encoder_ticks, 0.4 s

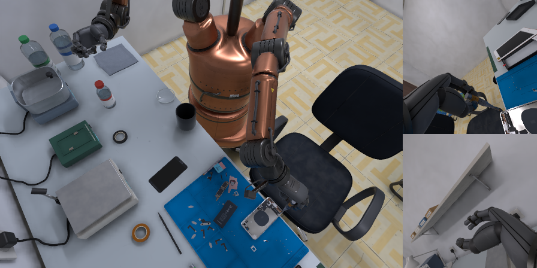R joints 31 -1 -4 132 136 62 -79, 464 -349 384, 79 60 15, 59 -80 12, 29, tips 13 18 105, 20 60 105, 5 60 105, -9 34 55. L joints -21 78 -46 34 -29 64 89, 710 218 125, 13 23 -96, -35 -90 -26, 5, tips 7 -30 102, 18 -47 105, 5 -49 106, -8 -26 62. Torso joints 40. Camera 874 -42 793, -47 -3 -88, -13 99 3
2403,2031,2006,3551,3598,2756,1155,29,13,18,105,20,60,105,5,60,105,-9,34,55,1812,2933,1529,2435,1720,2782,3059,5,7,-30,102,18,-47,105,5,-49,106,-8,-26,62,40

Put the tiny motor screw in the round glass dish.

2403,2031,2006,3551,3598,2756,1154,30,13,18,105,20,60,105,5,61,105,-9,34,55,1787,2852,1555,2595,1687,2589,2936,0,10,-35,101,18,-42,103,5,-46,105,-8,-26,62,40
